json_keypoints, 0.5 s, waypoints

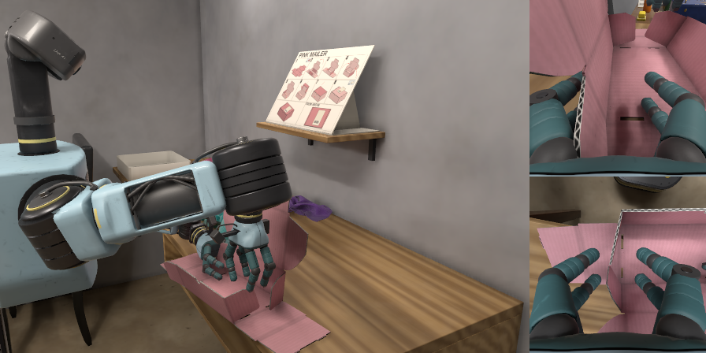R 415 -114 100, -2 -1 -100, -18 98 -1, 42, tips 18 -29 131, 19 29 131, -19 30 131, -19 -30 131. L 467 93 29, 19 -95 -25, -98 -19 -1, 62, tips 18 39 131, 19 -39 131, -19 -39 131, -19 39 131. Base. Camera 42 -861 528, 47 85 -24, 87 -49 0
{"right": {"points": [417.8, -112.9, 219.7, 420.7, -144.9, 100.0, 409.7, -84.1, 99.4], "thumb": [18.4, -28.7, 131.3], "index": [18.6, 29.3, 131.0], "middle": [-18.6, 30.4, 131.1], "ring": [-18.6, -29.9, 130.8]}, "left": {"points": [445.2, 206.5, 59.4, 427.4, 84.8, 28.9, 507.5, 100.3, 29.3], "thumb": [18.4, 38.7, 131.3], "index": [18.6, -39.2, 131.1], "middle": [-18.6, -39.1, 130.9], "ring": [-18.6, 39.4, 131.2]}, "base": [0.0, 0.0, 0.000]}

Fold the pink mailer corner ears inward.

{"right": {"points": [490.0, -99.6, 138.8, 451.3, -127.5, 26.9, 444.1, -88.1, 26.7], "thumb": [18.4, -19.5, 131.1], "index": [18.6, 18.8, 130.9], "middle": [-18.6, 19.4, 131.0], "ring": [-18.6, -19.9, 130.7]}, "left": {"points": [443.4, 205.1, 46.2, 425.6, 84.0, 12.8, 506.3, 99.2, 16.0], "thumb": [18.4, 38.9, 131.3], "index": [18.6, -39.1, 131.4], "middle": [-18.6, -39.4, 131.0], "ring": [-18.6, 50.8, 131.2]}, "base": [-0.1, -0.1, 0.000]}
